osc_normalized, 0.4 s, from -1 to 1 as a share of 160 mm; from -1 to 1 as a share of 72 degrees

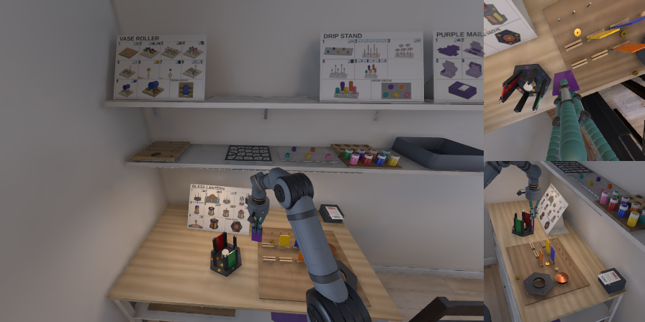R 602 125 220, 0 0 -100, 33 -94 0, 9. Base. Camera 31 173 918, 88 5 -47, 5 -100 0

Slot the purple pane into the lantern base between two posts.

[0.101, 0.511, 0.198, 0.000, -0.004, -0.068, 1.00, 0.000, 0.000, 0.000]
